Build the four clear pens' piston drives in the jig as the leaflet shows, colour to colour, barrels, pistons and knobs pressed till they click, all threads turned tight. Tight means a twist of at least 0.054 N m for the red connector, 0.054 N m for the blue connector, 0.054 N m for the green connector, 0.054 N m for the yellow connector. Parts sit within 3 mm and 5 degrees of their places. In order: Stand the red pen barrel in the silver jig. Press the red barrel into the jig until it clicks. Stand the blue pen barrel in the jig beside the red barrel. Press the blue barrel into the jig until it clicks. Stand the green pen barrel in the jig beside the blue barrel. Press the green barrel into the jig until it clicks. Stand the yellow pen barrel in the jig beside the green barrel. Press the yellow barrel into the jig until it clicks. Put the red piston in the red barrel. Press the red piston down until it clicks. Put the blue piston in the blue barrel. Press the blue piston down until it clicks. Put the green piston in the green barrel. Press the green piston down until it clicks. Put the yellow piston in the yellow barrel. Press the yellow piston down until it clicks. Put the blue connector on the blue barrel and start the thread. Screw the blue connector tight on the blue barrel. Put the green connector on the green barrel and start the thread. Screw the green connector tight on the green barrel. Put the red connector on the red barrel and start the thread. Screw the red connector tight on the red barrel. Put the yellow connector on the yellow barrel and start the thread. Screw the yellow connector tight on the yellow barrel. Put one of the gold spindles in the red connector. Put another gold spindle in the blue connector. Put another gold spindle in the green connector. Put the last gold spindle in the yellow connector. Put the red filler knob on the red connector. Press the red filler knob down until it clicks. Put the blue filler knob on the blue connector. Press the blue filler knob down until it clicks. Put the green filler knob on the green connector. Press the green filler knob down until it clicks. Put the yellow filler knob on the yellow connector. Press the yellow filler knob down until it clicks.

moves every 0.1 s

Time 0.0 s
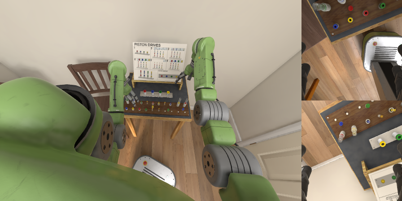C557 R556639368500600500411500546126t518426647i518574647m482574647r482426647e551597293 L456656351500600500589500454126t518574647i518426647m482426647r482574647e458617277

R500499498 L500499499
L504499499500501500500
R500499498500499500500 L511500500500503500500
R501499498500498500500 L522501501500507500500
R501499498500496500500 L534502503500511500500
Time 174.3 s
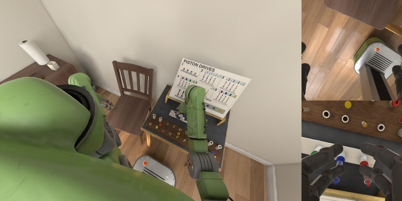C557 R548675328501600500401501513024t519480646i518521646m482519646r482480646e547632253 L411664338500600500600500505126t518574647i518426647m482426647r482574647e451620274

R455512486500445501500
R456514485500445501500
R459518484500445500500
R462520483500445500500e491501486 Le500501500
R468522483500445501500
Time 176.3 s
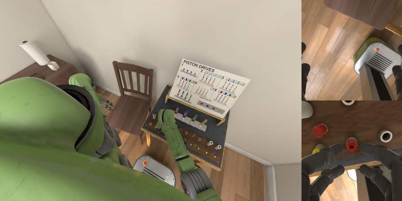C557 R517704311500600500578500437024t519480646i518521646m482519646r482480646e540637237 L412665338500600500600500505126t518574647i518426647m482426647r482574647e451621275

R501507500t500502500i500498500m500498500r500502500
R501504499t500504500i500495500m500496500r500504500
R500503498t500504500
Rt500504500i500495500m500496500r500504500
Rt500504500i500495500m500496500r500504500
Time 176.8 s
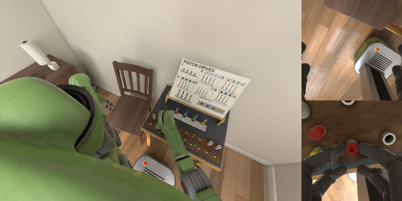C557 R517706311500600500578500437014t519485646i518516647m482515646r482485646e540638237 L412665338500600500600500505126t518574647i518426647m482426647r482574647e451621275

Rt500504500i500495500m500496500r500504500
Rt500499500i500499500m500496500r500504500
Rt500499500m500496501r500504501
Rm500496501r500504501
Ri500500499m500496500r500505500
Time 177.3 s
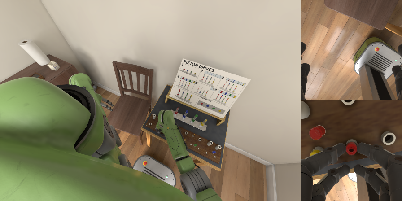C557 R517706311500600500578500437014t519485647i518515647m482510647r482489647e540638237 L412665338500600500600500505126t518574647i518426647m482426647r482574647e451621275

Rm500494500r500506500
Rt500503499i500496498m500496498r500504498
Rt500507497i500489496m500491495r500509495
R501499499500498500500t500512496i500483494m500485492r500515492
R502493498500492500500t500512495i500483493m500485492r500515492
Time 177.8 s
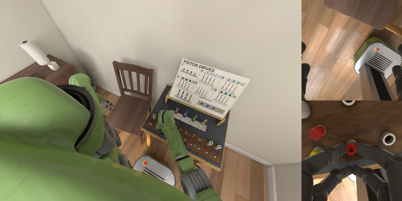C557 R518705311500600500579500439010t519487646i518513646m482506645r482494645e540638237 L412665338500600500600500505126t518574647i518426647m482426647r482574647e451621275

R503485498500484500500
R504474500500480500500m500486493
R507463503500480500500
R513456509500480500500
R518455516499480500500
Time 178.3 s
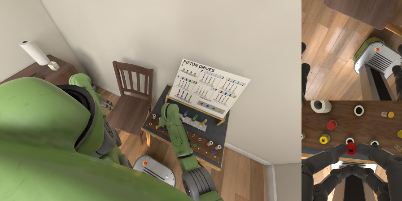C557 R522688314500600501596500471009t519487646i518513646m482506645r482495645e541633238 L412665338500600500600500505126t518574647i518426647m482426647r482574647e451621275

R523459523499480500500
R528464529500480500500
R532471533500479500500
R534477535500479500500
R533484535500480500500
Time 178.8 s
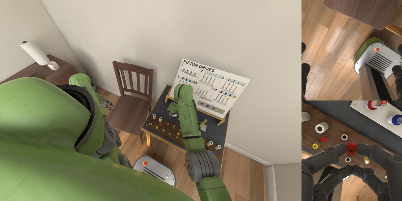C557 R537672331499600500600501508009t519487646i518513646m482506645r482495645e543622253 L412665338500600500600500505126t518574647i518426647m482426647r482574647e451621275

R531489533501480499500
R526496527501480499500
R521501522501480500500
R515505515501483500500
R510506508501487500500
